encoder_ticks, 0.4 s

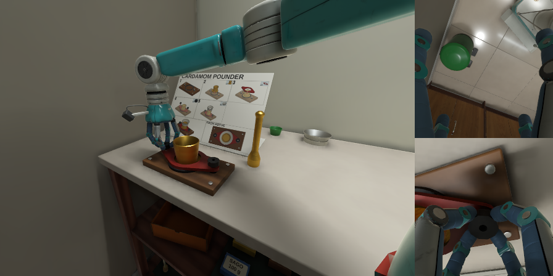R joints 78 38 -81 59 93 -81 79, 575 -241 57, -6 -2 -100, 72 -69 -3, 25, tips 0 -20 123, 19 0 122, 0 19 122, -20 0 123. L joints 75 81 -39 120 -68 110 -28, 353 319 319, 0 0 -100, 0 -100 0, 126, tips 0 73 123, 73 0 123, 0 -73 123, -73 0 123. Torso joints 454. Base. Head -40 23. Camera 148 -59 264, 71 -59 -39, -64 -77 0
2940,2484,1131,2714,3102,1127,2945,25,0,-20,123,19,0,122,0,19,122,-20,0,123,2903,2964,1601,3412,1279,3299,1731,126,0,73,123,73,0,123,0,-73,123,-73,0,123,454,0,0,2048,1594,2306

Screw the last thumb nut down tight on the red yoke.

2948,2485,1119,2713,3114,1127,3541,10,0,-4,115,-2,0,111,0,-3,111,3,0,110,2906,2964,1601,3409,1281,3302,1731,126,0,73,123,73,0,123,0,-73,123,-73,0,123,452,0,0,2048,1595,2306
